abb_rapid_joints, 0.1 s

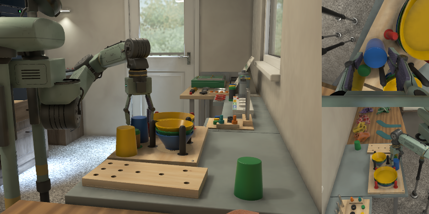R joints -88 107 55 137 -128 -100 17, 479 56 100, 0 0 -100, 97 26 0, 67. Torso joints 522. Base. Camera 501 -1107 351, 5 98 -18, 100 -5 -1
MoveAbsJ [-87.7,106.7,54.6,136.9,-127.5,-99.9,17.3], vmax, fine, tool0;
g_MoveTo 66.5;
Set_torso [522.2];
Set_base [0.0,0.0,0.0];

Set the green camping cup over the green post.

MoveAbsJ [-87.6,107.0,53.8,136.2,-128.2,-100.4,17.3], vmax, fine, tool0;
